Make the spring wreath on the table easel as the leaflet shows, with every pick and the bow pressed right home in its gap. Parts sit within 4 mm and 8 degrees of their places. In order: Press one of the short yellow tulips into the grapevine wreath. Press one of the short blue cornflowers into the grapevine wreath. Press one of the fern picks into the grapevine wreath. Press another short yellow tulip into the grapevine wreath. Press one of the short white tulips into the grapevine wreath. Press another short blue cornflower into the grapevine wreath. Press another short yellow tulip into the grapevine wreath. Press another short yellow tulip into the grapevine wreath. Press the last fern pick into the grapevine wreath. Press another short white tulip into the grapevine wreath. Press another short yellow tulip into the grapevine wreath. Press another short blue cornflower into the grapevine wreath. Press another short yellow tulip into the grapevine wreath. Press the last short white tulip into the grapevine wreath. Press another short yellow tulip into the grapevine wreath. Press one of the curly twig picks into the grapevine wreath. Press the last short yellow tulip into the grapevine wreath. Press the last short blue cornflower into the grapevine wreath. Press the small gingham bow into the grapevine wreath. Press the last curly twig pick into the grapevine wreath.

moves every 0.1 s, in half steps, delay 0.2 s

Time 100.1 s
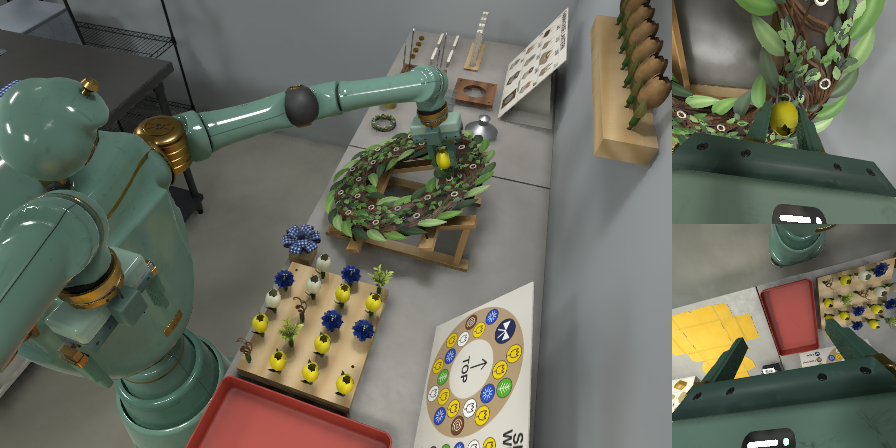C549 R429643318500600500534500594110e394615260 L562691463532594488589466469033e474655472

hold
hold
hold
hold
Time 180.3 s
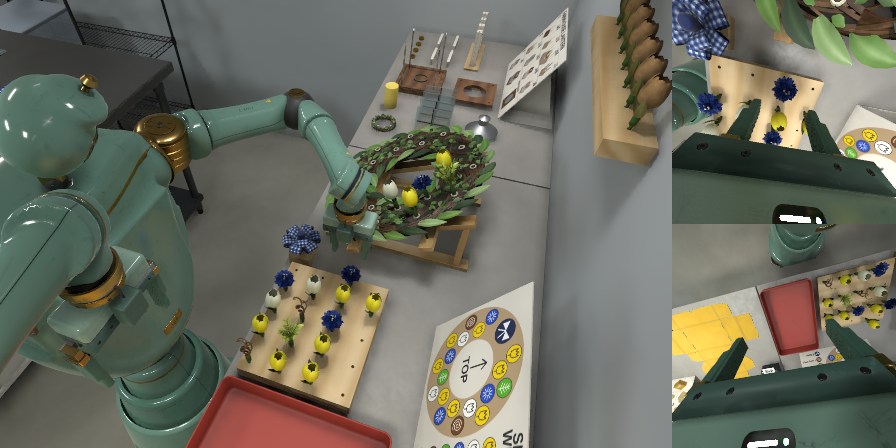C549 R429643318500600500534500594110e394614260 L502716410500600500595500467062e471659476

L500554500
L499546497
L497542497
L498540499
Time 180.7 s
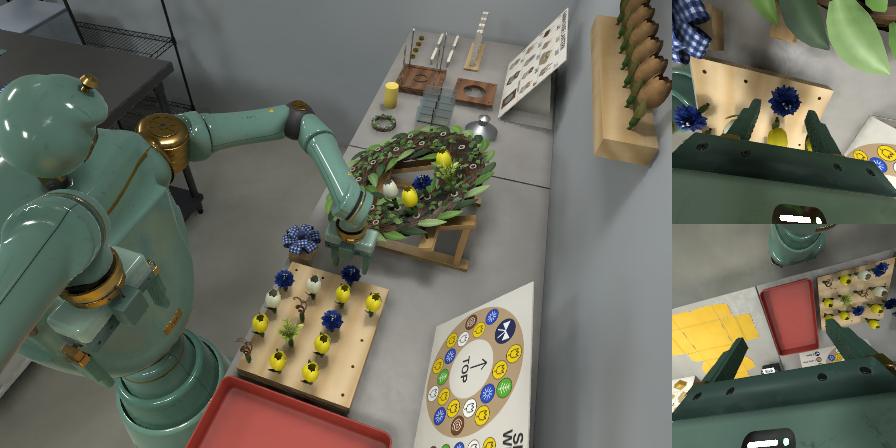C549 R429643318500600500534500594110e394614260 L503729410499600500594501467062e471666475

L500536500
L500526500
L500514500
L500506500
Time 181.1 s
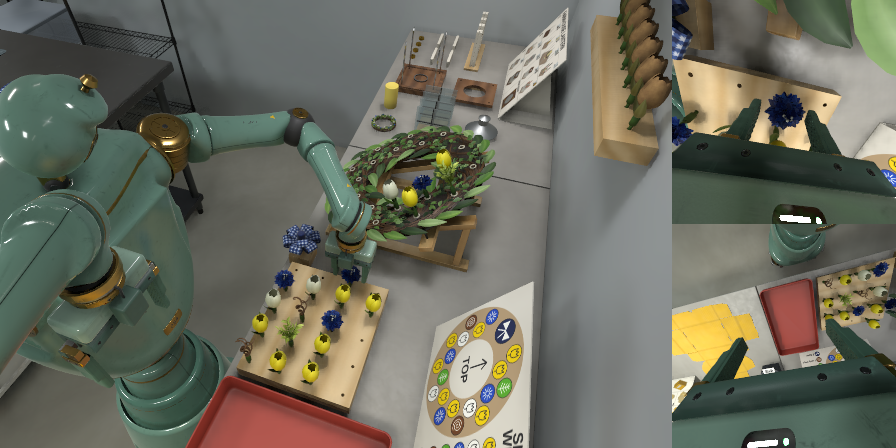C549 R429643318500600500534500594110e394614260 L503737410500600500594500467062e470670474

hold
hold
hold
L499498502500500500497
hold
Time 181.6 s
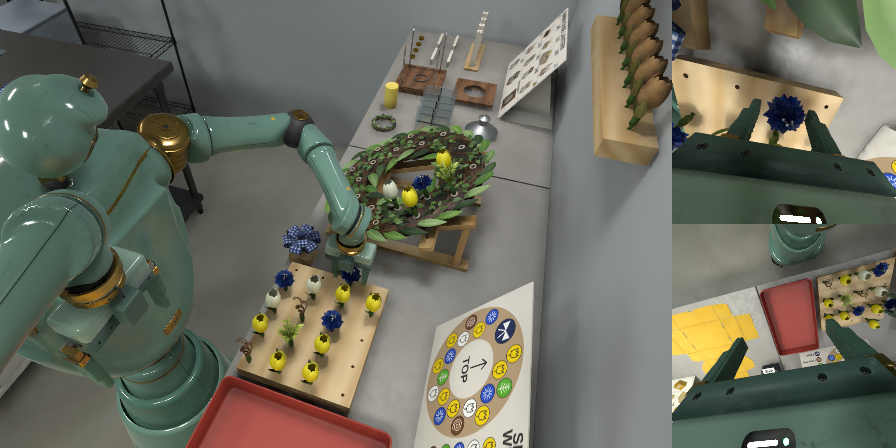C549 R429643318500600500534500594110e394614260 L503739410500600500594500467062e470672473

L500498500500500500497
hold
L498500499500500500497
hold
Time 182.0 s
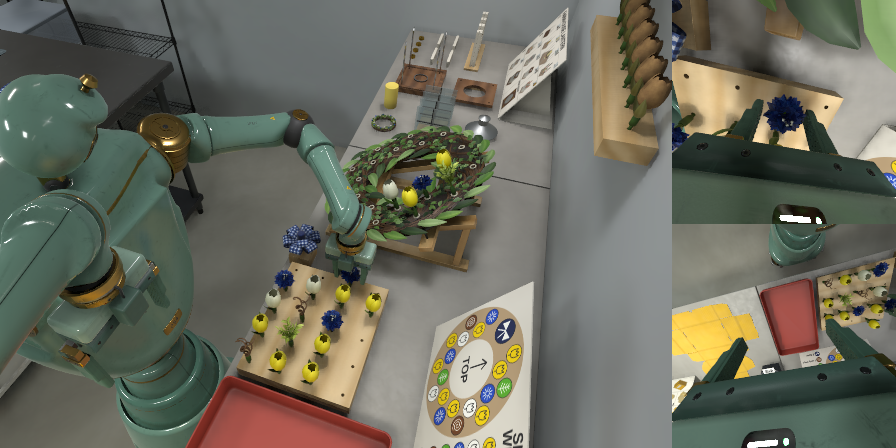C549 R429643318500600500534500594110e394614260 L503738410500600500594500467056e470671474

L498500499500500500497
hold
L500500500500500500497
hold
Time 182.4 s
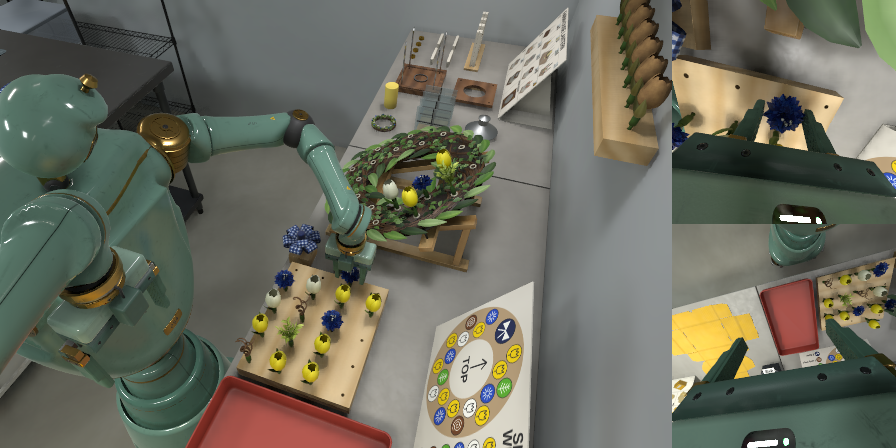C549 R429643318500600500534500594110e394614260 L503738410500600500595500467052e470672473

L499500502500500500497
hold
L500500500500500500497
hold
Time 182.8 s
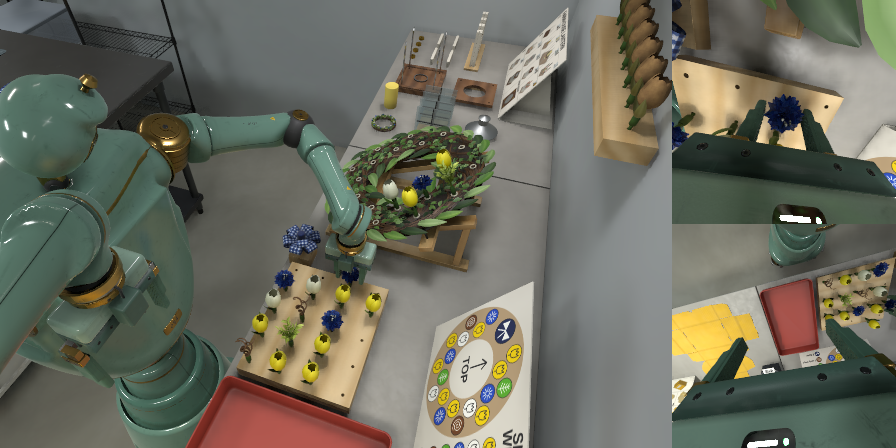C549 R429643318500600500534500594110e394614260 L503738410500600500594500467049e470672473

L500500500500500500497
hold
L500500500500500500497
L500496500
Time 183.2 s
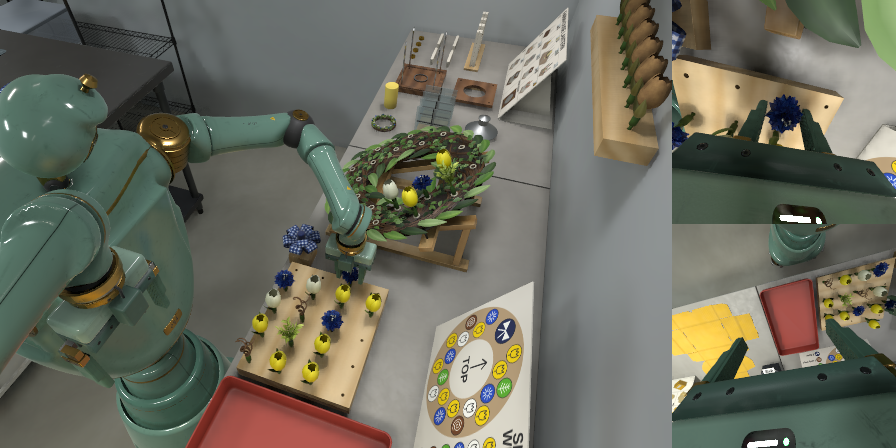C549 R429643318500600500534500594110e394614260 L503738410500600500594500467045e470672473

L498488499500500500497
L498478499
L498468499
L498462499500500500497
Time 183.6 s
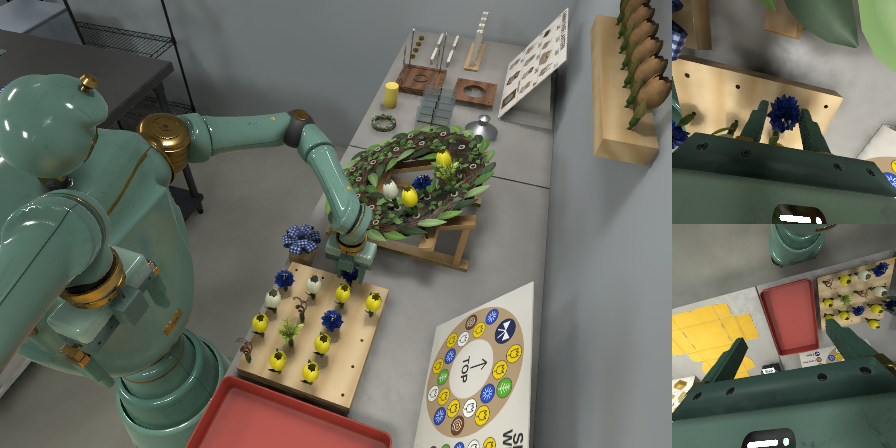C549 R429643318500600500534500594110e394614260 L503738410499600500594501467042e470671473

L498456499
L497448501
L500436500500500500497
L501422498
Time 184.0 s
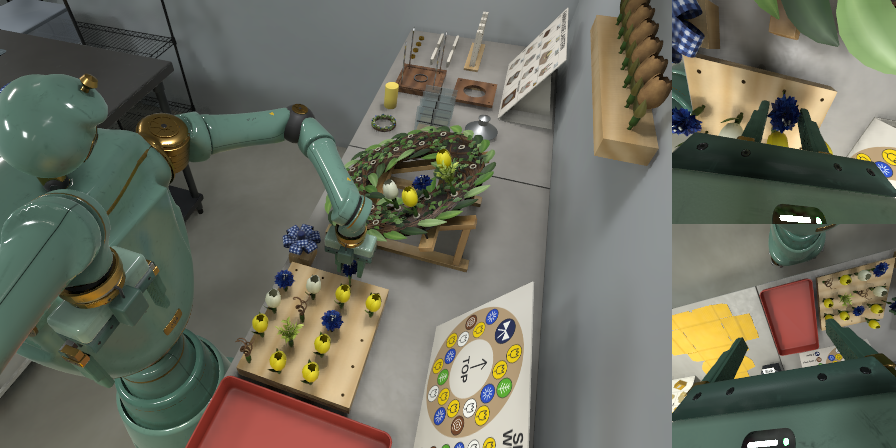C549 R429643318500600500534500594110e394614260 L503730410500600500594500467040e471668474

L500410500
L500404504500500500497
L499404508
L498408516499500497500
